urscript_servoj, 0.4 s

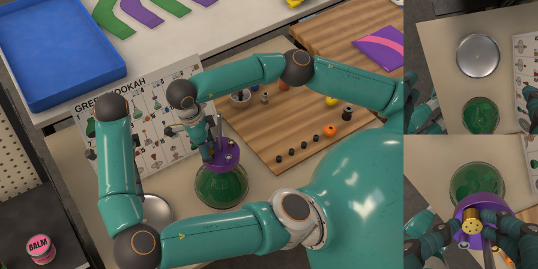R joints 141 1 -79 48 -69 106 -70, 417 186 213, -12 -19 -97, 84 -54 0, 24, tips 0 -21 145, 12 20 146, -12 20 147. L joints 131 103 -81 103 -70 103 10, 453 404 273, 1 0 -100, 93 -36 0, 126, tips 0 75 145, 12 -74 147, -12 -74 147. Torso joints 348. Base. Camera -228 661 1231, 53 -37 -76, -63 -78 -5
servoj([2.4666, 0.0233, -1.3705, 0.8309, -1.1977, 1.8494, -1.2179]) # right
rq_move(207) # right
set_thumb([0.000, -0.021, 0.145]) # right
set_index([0.012, 0.020, 0.146]) # right
set_middle([-0.012, 0.020, 0.147]) # right
servoj([2.2918, 1.8000, -1.4192, 1.7997, -1.2297, 1.8004, 0.1705]) # left
rq_move(0) # left
set_thumb([0.000, 0.075, 0.145]) # left
set_index([0.012, -0.074, 0.147]) # left
set_middle([-0.012, -0.074, 0.147]) # left
set_torso([0.348])
set_base([0.000, 0.000, 0.0000])

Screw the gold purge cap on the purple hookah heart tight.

servoj([2.4947, 0.0697, -1.3730, 1.0604, -1.3333, 1.7977, -1.9613]) # right
rq_move(201) # right
set_thumb([0.000, -0.022, 0.145]) # right
set_index([0.012, 0.021, 0.146]) # right
set_middle([-0.012, 0.021, 0.147]) # right
servoj([2.2952, 1.7999, -1.4168, 1.7985, -1.2289, 1.8046, 0.1712]) # left
set_torso([0.347])
set_base([0.000, 0.000, 0.0001])
